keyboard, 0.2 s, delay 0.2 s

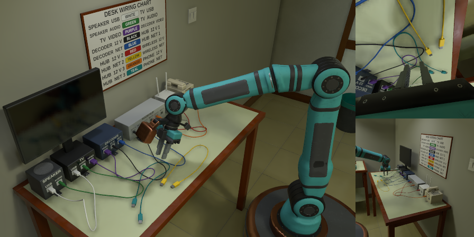R -67 815 1002, -29 92 -26, 68 1 -73, 25. Base. Camera 915, 0 54 84, 100 0 0

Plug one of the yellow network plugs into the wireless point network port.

> d3 f8 s14 i1 q6
